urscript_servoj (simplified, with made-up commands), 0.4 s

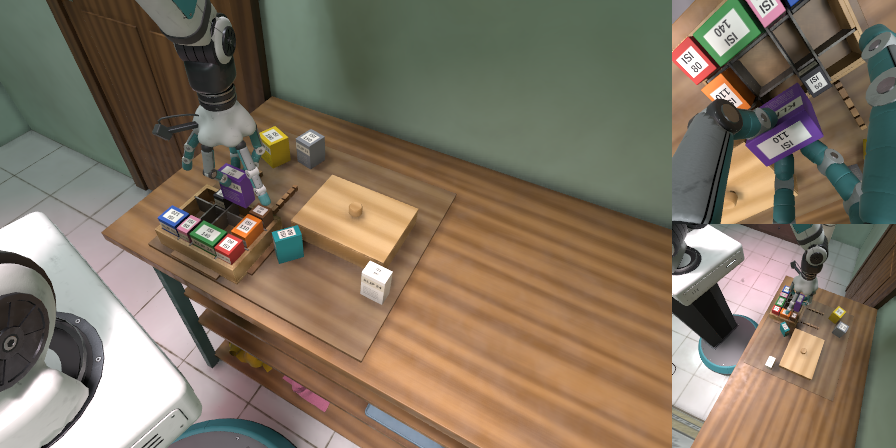R joints -31 28 116 1 37 18, 457 248 160, -1 1 -100, 98 22 -1, 29, tips 0 -23 147, 90 -29 145, 13 19 146, -13 18 146, -95 -31 143. Torso joints 752. Base. Camera 149 -304 685, 48 46 -75, 68 -73 -1
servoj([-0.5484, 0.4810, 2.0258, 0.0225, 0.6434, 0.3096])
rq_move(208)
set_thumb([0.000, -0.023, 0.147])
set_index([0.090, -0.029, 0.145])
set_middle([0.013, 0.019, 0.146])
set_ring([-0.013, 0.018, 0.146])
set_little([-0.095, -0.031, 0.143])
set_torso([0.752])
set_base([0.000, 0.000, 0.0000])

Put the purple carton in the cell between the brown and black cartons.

servoj([-0.4888, 0.5986, 1.9336, 0.1629, 0.7136, 0.1171])
rq_move(232)
set_thumb([0.000, -0.013, 0.143])
set_middle([0.012, 0.012, 0.143])
set_ring([-0.011, 0.010, 0.143])
set_little([-0.099, -0.032, 0.140])
